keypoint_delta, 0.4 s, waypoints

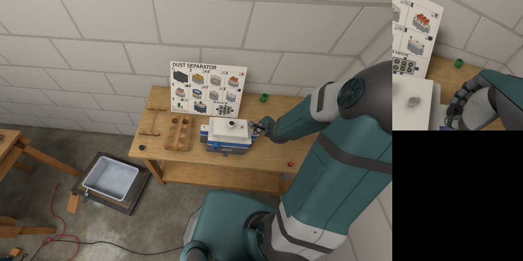R 296 675 421, -22 96 16, 57 0 82, 20, tips 13 27 124, 21 60 125, 4 63 125. Base. Head 21 58. Camera 826, 0 85 53, 100 0 0

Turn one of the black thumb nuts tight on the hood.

R502500498502500504497500497t500499500i500501500m500500500 B500500500
